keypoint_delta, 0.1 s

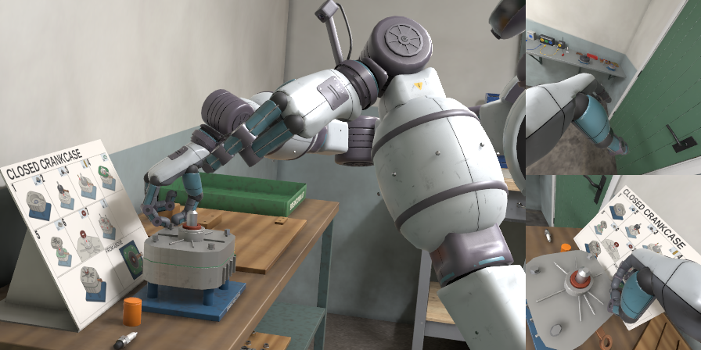R -158 394 1605, 0 100 -1, -93 0 -36, 0, tips 23 46 132, 29 69 135, 9 54 85. L -34 148 998, -78 61 14, 14 -4 99, 68, tips 21 2 153, 21 -118 155, 9 -54 93. Base. Camera 1380, 1 17 99, 100 -7 0

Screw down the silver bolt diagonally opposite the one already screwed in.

R502501499505500492493501509t503513494i501487492m500500497 L500500499499501497500500505t500499500i500500500m500500500 B500500500
